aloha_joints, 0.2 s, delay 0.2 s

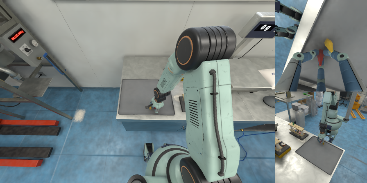R joints -12 40 126 -14 7 25, 347 79 29, 0 0 -100, 100 2 0, 14, tips 0 -15 147, 13 7 147, -13 7 147. Torso joints 286. Base. Camera 40 212 782, 52 2 -85, 3 -100 0
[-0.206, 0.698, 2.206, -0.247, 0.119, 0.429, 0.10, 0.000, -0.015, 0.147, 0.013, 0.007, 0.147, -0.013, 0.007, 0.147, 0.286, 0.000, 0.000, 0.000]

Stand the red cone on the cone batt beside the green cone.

[-0.207, 0.670, 2.216, -0.220, 0.135, 0.402, 0.00, 0.000, -0.007, 0.142, 0.000, 0.000, 0.139, 0.000, 0.000, 0.139, 0.286, 0.000, 0.000, 0.000]
